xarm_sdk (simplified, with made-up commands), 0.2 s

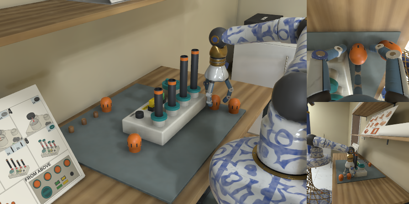R 406 -380 869, 0 0 -100, -86 50 0, 64, tips 0 -40 146, 34 20 147, -34 20 147. Base. Camera -24 709 1433, 50 -74 -45, -84 -55 -2
arm.set_servo_cartesian([406.0, -379.6, 868.8, -179.9, -0.1, -120.2])
arm.set_gripper_position(380)
arm.move_thumb(0.0, -40.0, 146.3)
arm.move_index(34.3, 19.5, 146.8)
arm.move_middle(-34.4, 20.0, 146.7)
base.move(0.0, 0.0, 0.0)

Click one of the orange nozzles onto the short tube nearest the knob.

arm.set_servo_cartesian([406.0, -379.7, 864.3, -179.8, -0.1, -120.2])
arm.set_gripper_position(384)
arm.move_thumb(0.0, -40.5, 146.4)
arm.move_index(34.6, 20.0, 146.4)
arm.move_middle(-34.7, 20.4, 146.5)
